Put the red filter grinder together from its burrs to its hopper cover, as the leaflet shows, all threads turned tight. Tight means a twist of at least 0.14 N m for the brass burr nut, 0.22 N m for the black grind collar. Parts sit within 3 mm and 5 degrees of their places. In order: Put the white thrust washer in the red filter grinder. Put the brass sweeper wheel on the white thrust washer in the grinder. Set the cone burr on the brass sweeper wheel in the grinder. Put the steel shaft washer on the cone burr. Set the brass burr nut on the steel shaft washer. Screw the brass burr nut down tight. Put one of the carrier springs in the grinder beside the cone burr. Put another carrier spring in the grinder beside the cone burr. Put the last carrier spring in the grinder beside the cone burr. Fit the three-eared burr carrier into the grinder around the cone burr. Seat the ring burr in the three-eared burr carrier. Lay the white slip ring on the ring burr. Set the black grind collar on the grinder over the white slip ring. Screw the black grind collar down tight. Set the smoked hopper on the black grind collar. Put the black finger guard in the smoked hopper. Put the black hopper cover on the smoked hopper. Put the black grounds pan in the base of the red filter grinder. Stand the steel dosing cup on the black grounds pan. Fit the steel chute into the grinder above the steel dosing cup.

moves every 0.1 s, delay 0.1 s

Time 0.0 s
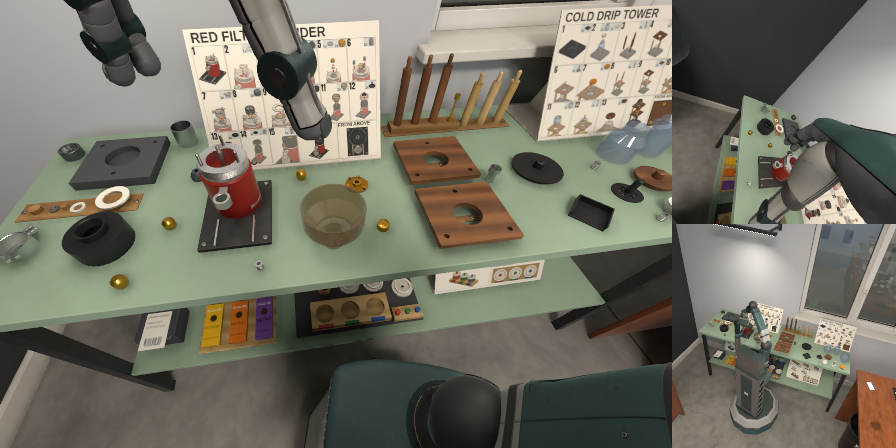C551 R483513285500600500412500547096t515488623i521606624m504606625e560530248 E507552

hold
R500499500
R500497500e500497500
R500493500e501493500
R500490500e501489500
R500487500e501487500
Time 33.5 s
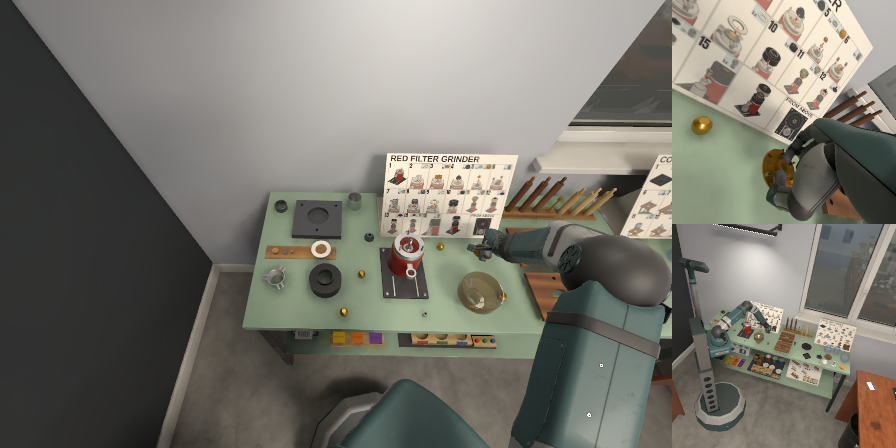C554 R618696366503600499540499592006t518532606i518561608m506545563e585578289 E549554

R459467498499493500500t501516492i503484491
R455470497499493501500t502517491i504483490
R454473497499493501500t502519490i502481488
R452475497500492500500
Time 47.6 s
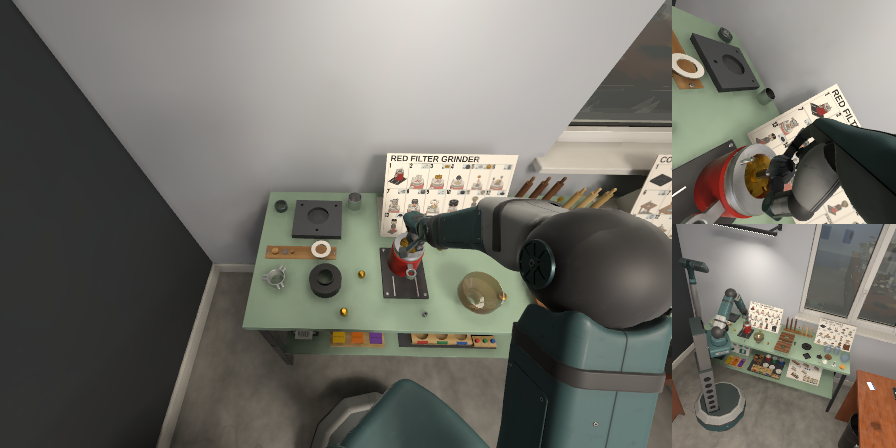C554 R556672362520598504479500598018t518523607i518568608m506544563e553551277 E549554

R500502500498500500500
R500505500497500500500
R500509500
R500511500t501516494i502485494
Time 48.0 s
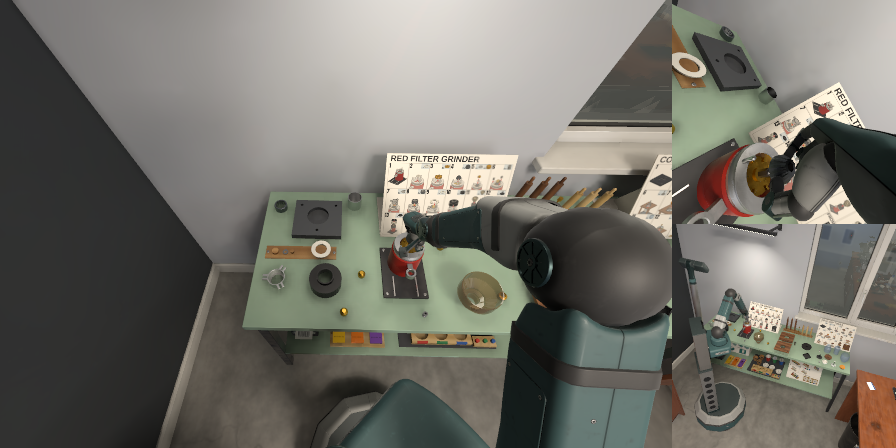C554 R556673362520598502479502598018t518523607i518568608m506544563e553551278 E549554

R500508500t500506498i500495498
Rt500499500i500501500
Rt499496500i500503499
Ri500503500
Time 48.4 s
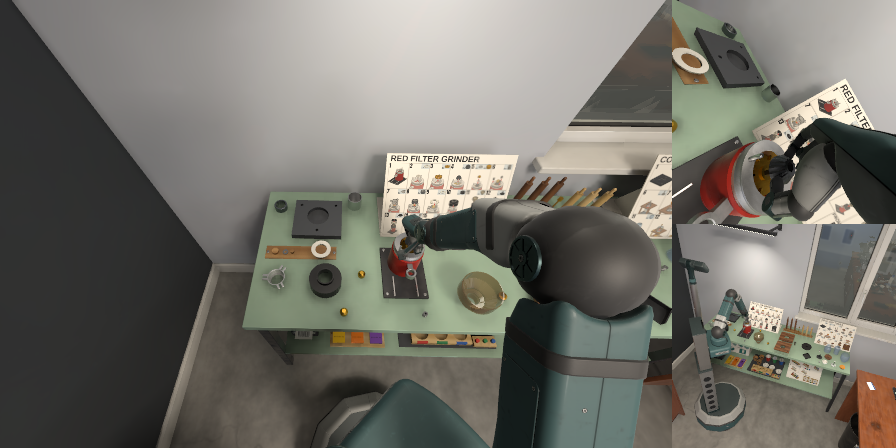C554 R556676362520598502479502598018t518523607i517568608m506544563e553553280 E549554

Rt500498500i500504500m500499503
Rt500500499m500499506
Rt500501499i500501500
Rm500500506
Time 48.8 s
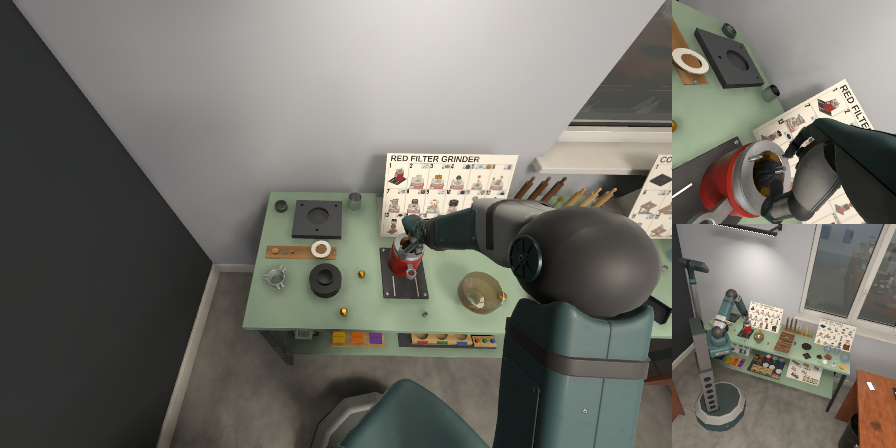C554 R556676362520598502479502598023t517520607i517572608m506543565e553553280 E549554

Ri499500500m500500506
hold
R500498499m500500503
R499489500
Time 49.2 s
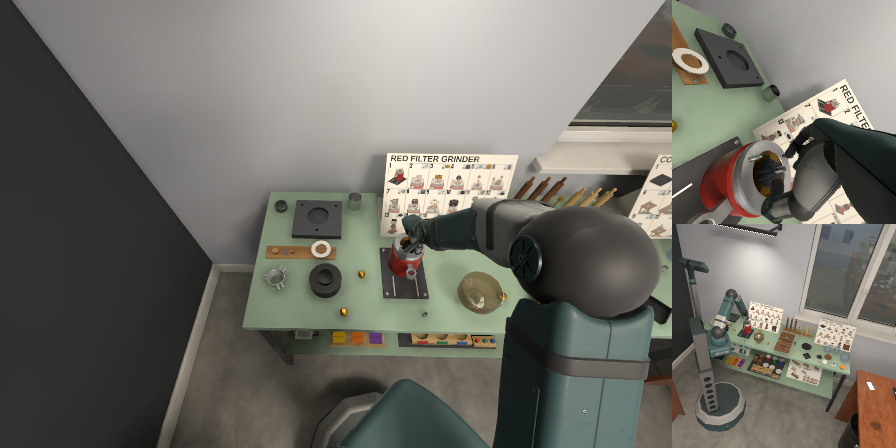C554 R556676362520598502479502598022t517521606i517572608m506543573e553553280 E549554

R495480501
R481481502500498501500
R467487503500496502500
R457496506500495502500
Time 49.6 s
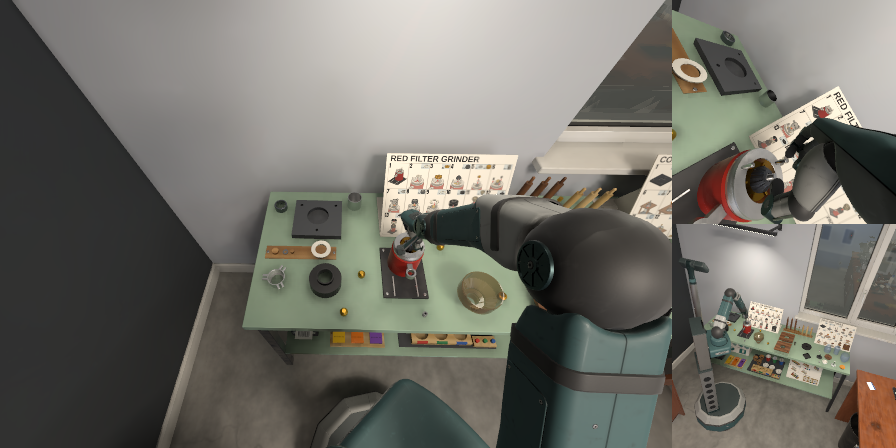C554 R552670363519598502477502597022t517521606i517572608m506543574e551550277 E549554

R451502506500494503500i500499500
R448507506500494503500t500503499i501496499
R448509506500495503500t499501500i500499500
R448510506499495503500t500505499i501496498m500500499
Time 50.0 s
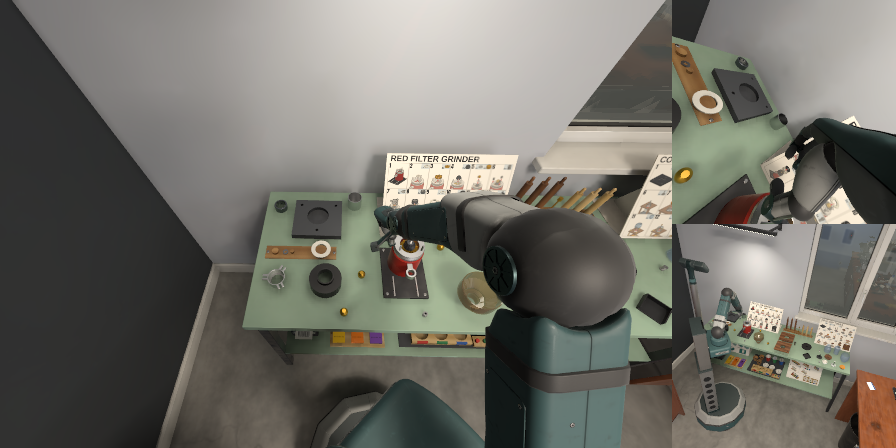C554 R535669365516599504470501595022t517521606i517572608m506543574e543552278 E549554

R449511505499495503500t500501500i500501500m500500501
R448512505500495503500
R448513505500495503500t500499501
R449514505500496503500
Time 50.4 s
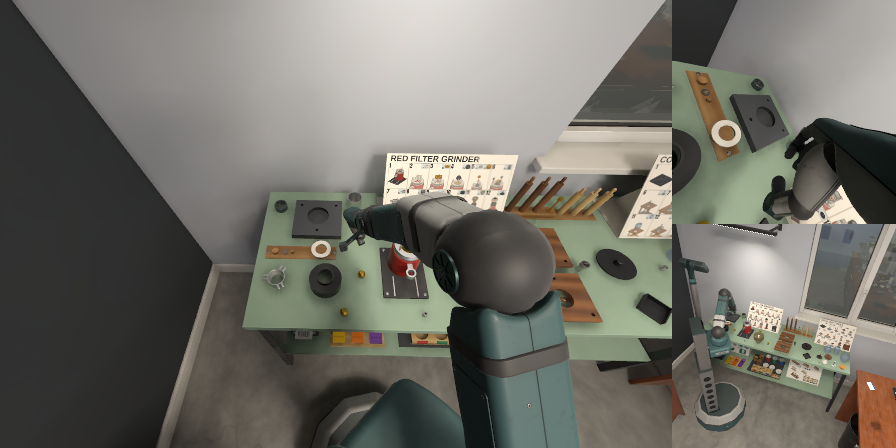C554 R510675368511599503462501592018t517524606i517570607m506543574e534558282 E549554

R450514505500496503500
R450515505499496503500
R450517505499496503500
R451519505500496503500
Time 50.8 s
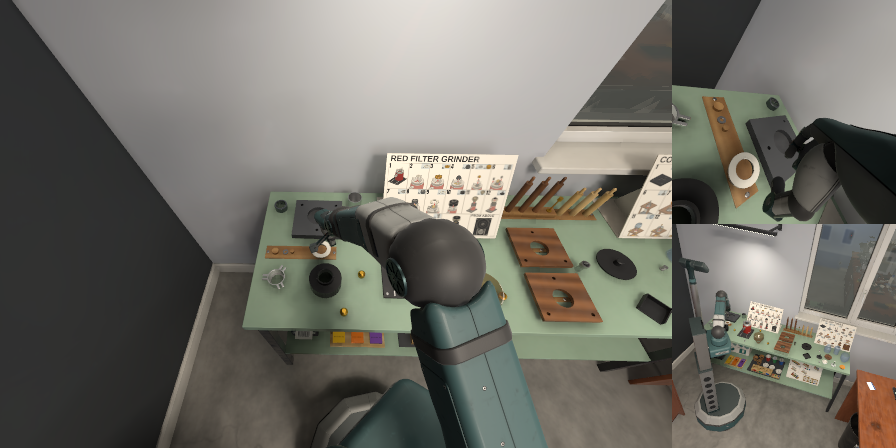C554 R489681371507600502456501590018t517524607i517571607m506543575e524567286 E549554

R452520505500497503500
R453523505499497503500
R456526504499498503500
R461531504500498503500
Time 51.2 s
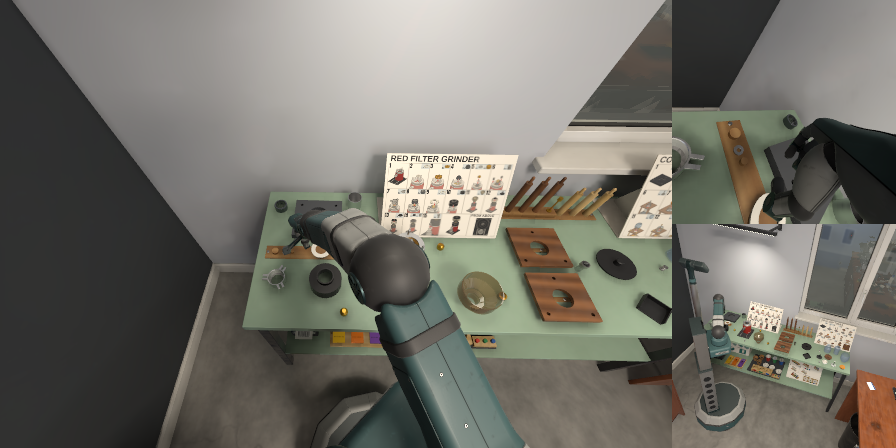C554 R468690373503600501451501587019t517524607i517571607m506543575e514580289 E549554

R468533503500498502500
R480531502
R490525501
R497514500
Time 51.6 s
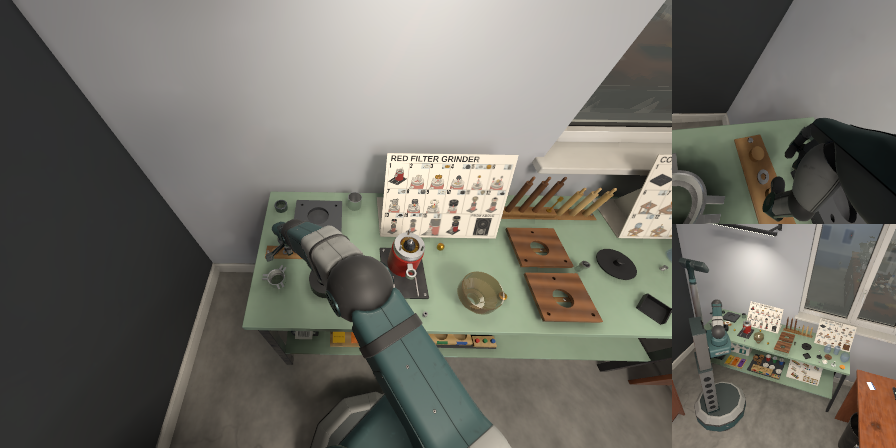C554 R455702374501600499449501586019t517524607i517571607m506543575e507597291 E549554

hold
R500500500
hold
R501501500t500503500i500497501
